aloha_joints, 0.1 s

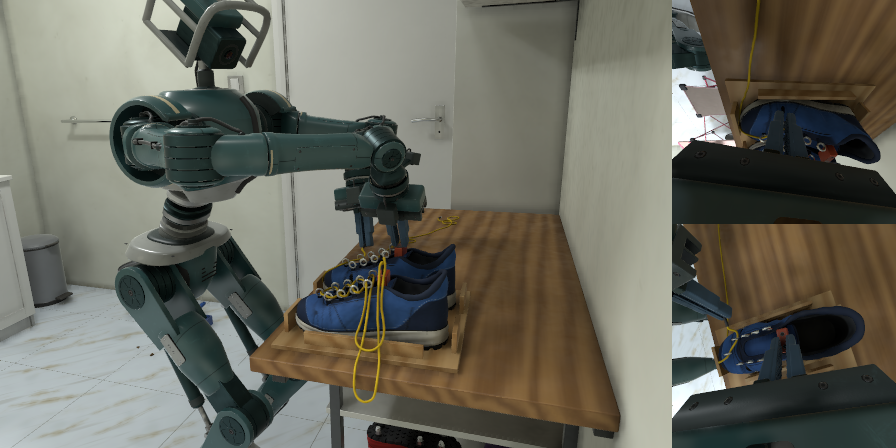R joints 92 38 -94 84 -68 68 -48, 528 -104 140, 0 47 -88, 100 0 0, 8. L joints 82 24 -88 109 72 -73 -5, 429 -26 103, 21 -30 -93, 98 1 22, 4. Torso joints 313. Base. Camera 802 -1015 435, -39 88 -27, 92 40 -3
[1.436, 0.412, -1.529, 1.899, 1.259, -1.272, -0.083, 0.04, 1.602, 0.666, -1.633, 1.473, -1.183, 1.187, -0.841, 0.07, 0.313, 0.000, 0.000, 0.000]

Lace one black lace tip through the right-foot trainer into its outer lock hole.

[1.434, 0.411, -1.531, 1.894, 1.259, -1.270, -0.087, 0.00, 1.585, 0.663, -1.639, 1.470, -1.191, 1.173, -0.849, 0.08, 0.313, 0.000, 0.000, 0.000]
